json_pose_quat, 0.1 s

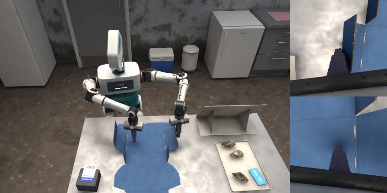R 525 44 16, 14 -3 -99, -36 -93 -3, 0. L 572 355 60, 15 0 -99, 5 -100 1, 0. Base. Camera 1539 -30 1333, -74 12 -66, 18 98 -2
{"right": {"position": [0.525, 0.044, 0.016], "rotation": [0.000, 0.980, -0.185, 0.069], "gripper": 0.000}, "left": {"position": [0.572, 0.355, 0.060], "rotation": [0.004, 0.997, 0.025, 0.074], "gripper": 0.000}, "base": [0.000, 0.000, 0.000]}

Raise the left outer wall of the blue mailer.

{"right": {"position": [0.525, 0.046, 0.006], "rotation": [-0.001, 0.981, -0.184, 0.068]}, "left": {"position": [0.570, 0.330, 0.075], "rotation": [0.013, 0.997, 0.023, 0.070]}}
